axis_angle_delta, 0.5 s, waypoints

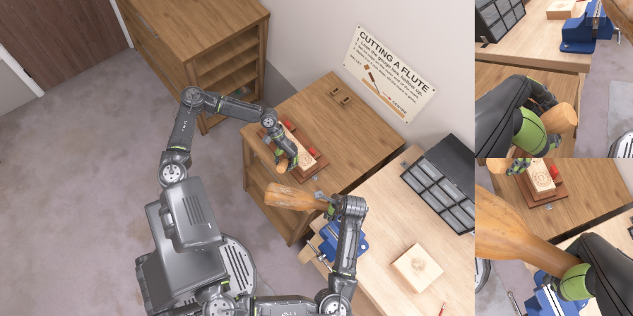R 502 -62 1065, -34 -22 -92, 61 69 -39, 0, tips 13 52 118, 20 40 121, 5 35 118, -11 44 118, -28 47 109. L 461 203 983, -30 -31 -90, -76 65 3, 31, tips 3 -23 123, 21 -68 125, 5 -70 125, -13 -69 122, -28 -66 109. Base. Camera 107 -254 2278, 14 39 -91, 93 -37 -2

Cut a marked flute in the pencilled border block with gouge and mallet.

right position: 0.0 0.0 0.2; rotation: 0.68 0.73 0.01 1.4; thumb: 0.3 2.5 -1.4; index: -0.3 -2.0 -1.3; middle: -0.1 0.0 0.0; ring: 0.0 0.0 0.0; little: 0.0 0.0 0.1
left position: 0.0 0.0 0.1; rotation: 0.73 0.41 0.54 0.1; gripper: 1.6; thumb: 0.9 -4.1 -1.7; index: 0.0 2.1 -0.7; middle: 0.0 1.3 -0.4; ring: 0.1 0.8 -0.2; little: 0.0 0.0 0.0
base: 0.0 0.0 0.0
